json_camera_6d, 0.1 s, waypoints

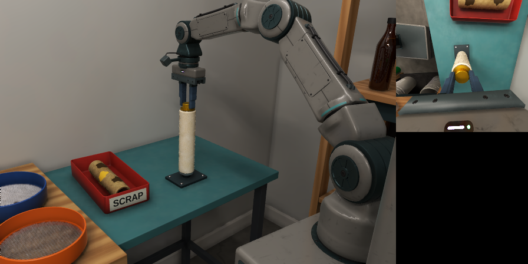R -34 -93 1187, -3 94 35, -69 -27 67, 33. Camera 603, 3 -94 -35
{"arm": {"position": [-0.034, -0.093, 1.187], "rotation": [-0.724, 0.215, -0.656, -0.689, -0.273, 0.671], "gripper": 0.033}}

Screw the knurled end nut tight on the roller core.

{"arm": {"position": [-0.034, -0.096, 1.185], "rotation": [-0.945, 0.082, -0.317, -0.326, -0.340, 0.882], "gripper": 0.023}}
